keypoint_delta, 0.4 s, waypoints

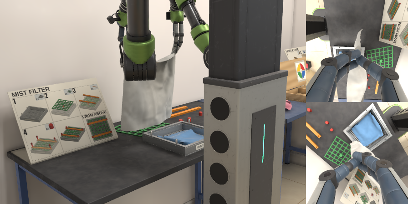R 102 136 1626, 1 100 0, 15 0 -99, 0, tips 0 -2 145, 12 0 146, -12 8 146. L -102 138 1433, 1 100 -1, -63 1 78, 0, tips 0 7 144, 12 -1 146, -12 -3 146. Base. Camera 559, -1 24 97, 100 3 0

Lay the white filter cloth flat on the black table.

R503500502499501499499501499t500523486i500482490m500483492 L503500501499499500499499500t500478487i500518490m500517491 B501513500
